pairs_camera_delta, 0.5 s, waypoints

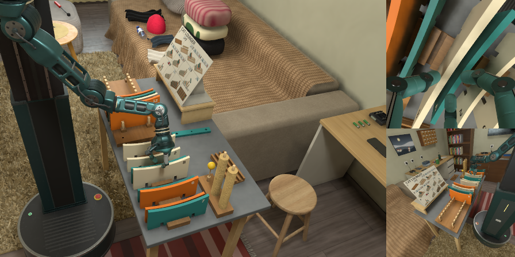R -139 143 1487, -12 74 66, -38 -65 66, 35, tips 0 -26 152, 22 13 152, -23 13 152. Base. Camera 2014, 11 -74 -66

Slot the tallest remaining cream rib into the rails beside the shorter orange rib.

position x=-3 y=+19 z=+17 rotation rx=+0.0 ry=+0.1 rz=-0.1 grip=+1 thumb thumb_x=+0 thumb_y=+0 thumb_z=+0 index index_x=+0 index_y=+0 index_z=+0 middle middle_x=+0 middle_y=+0 middle_z=+0 | base forward=+0 left=+0 turn_left=+0.0
